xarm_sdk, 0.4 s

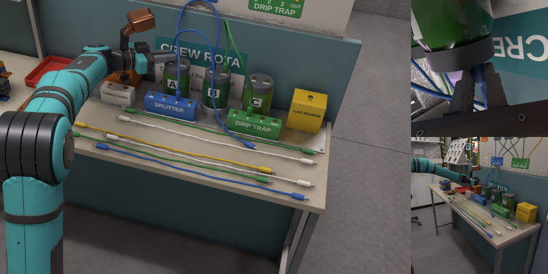R 960 234 156, 78 -62 -10, 62 78 0, 14. Camera -41 -331 860, 69 29 -67, 45 -89 7
arm.set_servo_cartesian([959.9, 234.2, 155.7, -178.1, 84.0, 143.4])
arm.set_gripper_position(110)

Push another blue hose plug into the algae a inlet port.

arm.set_servo_cartesian([960.1, 235.3, 155.9, -181.3, 83.7, 140.2])
arm.set_gripper_position(226)
